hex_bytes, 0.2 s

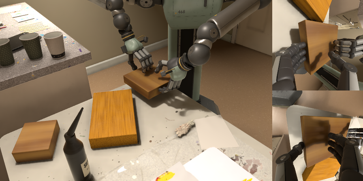R -14 564 998, 33 88 -35, 61 -48 -63, 66, tips 0 -46 145, 23 37 146, 0 37 146, -23 37 146. L 69 558 890, -53 70 48, -34 -69 64, 63, tips 0 39 145, 23 -41 147, 0 -41 147, -23 -41 147. Camera 1400, -4 56 82, 100 7 0

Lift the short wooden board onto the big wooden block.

74388171C7EE8567809AC80081B8008008008008008008008008008008B588E74C80C85B79AA0080080080080081F7FD80081780080081C7FD
